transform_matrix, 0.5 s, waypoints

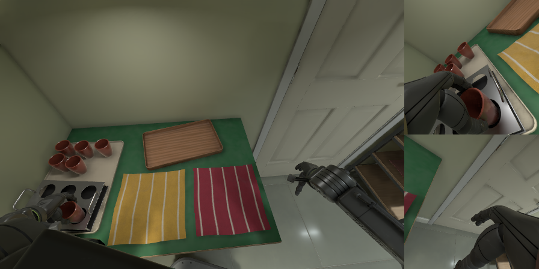R 480 -239 107, 0 0 -100, 99 -14 0, 81, tips 13 -11 103, 20 89 104, 5 90 105, -9 33 56, -18 33 50. L 192 475 94, 0 0 -100, -91 -42 0, 47, tips 13 -9 105, 20 -68 105, 5 -69 105, -9 -35 47, -18 -35 43. Base. Head 14 50. Camera 126 19 685, 63 16 -76, 25 -97 0
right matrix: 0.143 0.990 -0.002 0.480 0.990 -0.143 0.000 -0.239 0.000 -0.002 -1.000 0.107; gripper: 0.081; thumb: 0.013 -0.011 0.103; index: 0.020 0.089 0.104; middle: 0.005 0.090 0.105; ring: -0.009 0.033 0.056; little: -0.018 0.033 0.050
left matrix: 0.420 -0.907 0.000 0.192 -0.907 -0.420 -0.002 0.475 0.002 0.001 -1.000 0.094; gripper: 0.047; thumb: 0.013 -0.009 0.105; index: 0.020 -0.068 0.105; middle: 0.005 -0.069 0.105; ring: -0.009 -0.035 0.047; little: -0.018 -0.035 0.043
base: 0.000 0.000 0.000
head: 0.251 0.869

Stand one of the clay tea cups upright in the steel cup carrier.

right matrix: 0.142 0.990 -0.002 0.479 0.990 -0.142 0.001 -0.239 0.001 -0.002 -1.000 0.108; thumb: 0.013 -0.010 0.103; little: -0.017 0.033 0.050
left matrix: 0.420 -0.908 0.001 0.192 -0.908 -0.420 -0.001 0.475 0.001 0.000 -1.000 0.073; gripper: 0.032; thumb: 0.013 -0.021 0.104; index: 0.019 -0.063 0.105; middle: 0.005 -0.063 0.104
